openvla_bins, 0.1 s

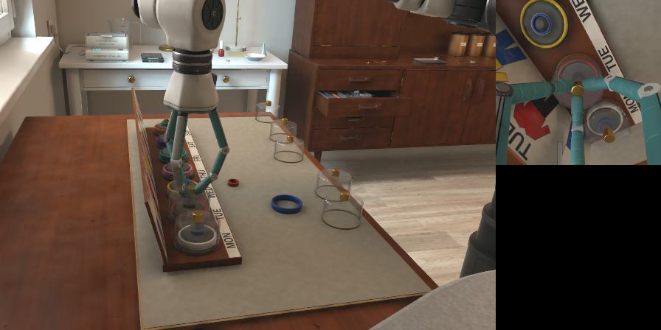R -98 42 802, -7 92 39, 69 33 -64, 11, tips 0 -13 198, 11 5 197, -10 4 197. Base. Camera 438, 6 -92 -40

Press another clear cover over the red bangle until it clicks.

128 128 128 128 128 128 0 128 128 128 128 128 128 128 128 128 128 128 128
